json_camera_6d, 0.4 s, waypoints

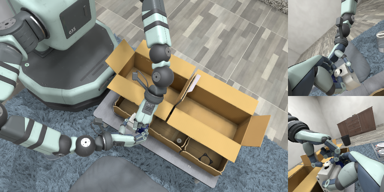R -25 106 822, 48 -56 68, 84 50 -19, 61, tips 13 3 104, 17 77 105, 3 77 105, -10 77 102. L -23 90 807, -24 43 87, 30 -82 49, 14, tips 14 -21 91, 14 -58 91, 5 -36 62, -8 -34 55. Camera 1175, 10 -45 -89
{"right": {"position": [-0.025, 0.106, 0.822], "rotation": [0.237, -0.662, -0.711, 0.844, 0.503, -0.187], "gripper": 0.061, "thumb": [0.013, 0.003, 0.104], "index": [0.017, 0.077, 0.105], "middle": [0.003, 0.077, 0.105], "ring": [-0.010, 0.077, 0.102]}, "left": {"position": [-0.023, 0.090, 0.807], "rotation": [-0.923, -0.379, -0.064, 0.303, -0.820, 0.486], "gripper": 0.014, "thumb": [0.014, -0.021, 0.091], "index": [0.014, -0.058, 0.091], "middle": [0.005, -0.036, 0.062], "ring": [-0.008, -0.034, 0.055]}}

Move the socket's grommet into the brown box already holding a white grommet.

{"right": {"position": [-0.025, 0.106, 0.822], "rotation": [0.236, -0.662, -0.711, 0.844, 0.503, -0.188], "gripper": 0.046, "thumb": [0.017, 0.059, 0.083], "index": [0.017, 0.042, 0.099], "middle": [0.004, 0.059, 0.102], "ring": [-0.011, 0.068, 0.102]}, "left": {"position": [-0.023, 0.090, 0.807], "rotation": [-0.923, -0.378, -0.064, 0.303, -0.820, 0.486], "gripper": 0.006, "thumb": [0.014, -0.026, 0.091], "index": [0.014, -0.051, 0.091], "middle": [0.005, -0.036, 0.062], "ring": [-0.008, -0.034, 0.055]}}
